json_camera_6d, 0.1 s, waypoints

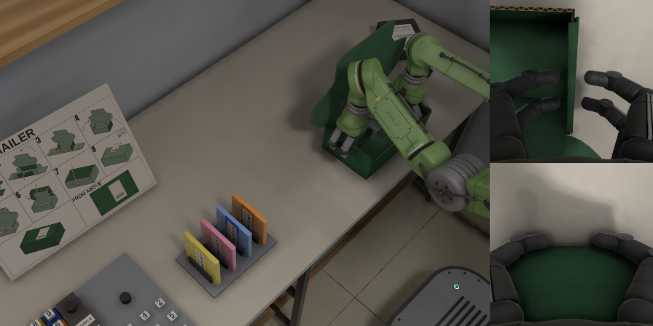R 451 -137 1655, -2 61 79, 70 58 -43, 48, tips 19 -32 131, 18 32 131, -18 33 131, -18 -32 131. L 273 -43 1490, 0 60 80, -72 56 -42, 26, tips 18 21 131, 18 -21 130, -18 -21 130, -18 21 130. Base. Camera 1237, 0 -60 -80
{"right": {"position": [0.451, -0.137, 1.655], "rotation": [0.717, -0.546, 0.433, 0.697, 0.578, -0.425], "gripper": 0.048, "thumb": [0.019, -0.032, 0.131], "index": [0.018, 0.032, 0.131], "middle": [-0.018, 0.033, 0.131], "ring": [-0.018, -0.032, 0.131]}, "left": {"position": [0.273, -0.043, 1.490], "rotation": [0.695, 0.578, -0.428, -0.719, 0.557, -0.416], "gripper": 0.026, "thumb": [0.018, 0.021, 0.131], "index": [0.018, -0.021, 0.130], "middle": [-0.018, -0.021, 0.130], "ring": [-0.018, 0.021, 0.130]}, "base": [0.000, 0.000, 0.000]}

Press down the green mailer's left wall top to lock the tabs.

{"right": {"position": [0.454, -0.128, 1.663], "rotation": [0.727, -0.545, 0.418, 0.687, 0.579, -0.439], "gripper": 0.048, "thumb": [0.019, -0.032, 0.131], "index": [0.018, 0.033, 0.131], "middle": [-0.018, 0.036, 0.136], "ring": [-0.018, -0.041, 0.134]}, "left": {"position": [0.264, -0.048, 1.473], "rotation": [0.695, 0.573, -0.434, -0.719, 0.556, -0.417], "gripper": 0.026, "thumb": [0.018, 0.021, 0.130], "index": [0.018, -0.021, 0.130], "middle": [-0.018, -0.021, 0.130], "ring": [-0.018, 0.021, 0.130]}, "base": [0.000, 0.000, 0.000]}
